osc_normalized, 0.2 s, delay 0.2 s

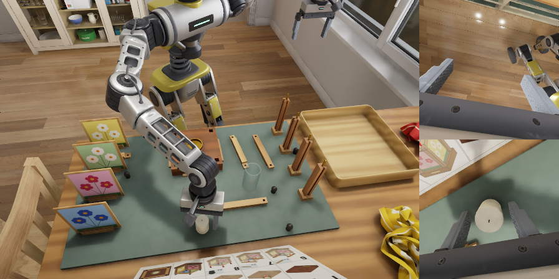R 583 -414 47, 14 -16 -98, -75 -66 0, 61. L 370 330 284, 0 0 -100, -56 -83 0, 110. Base. Camera 806 -583 732, -49 44 -75, 67 74 0

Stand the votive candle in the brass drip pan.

[0.000, 0.000, 0.000, 0.000, 0.000, 0.000, 0.50, 0.000, 0.000, 0.000, 0.000, 0.000, 0.000, -1.00, 0.000, 0.000, 0.000]
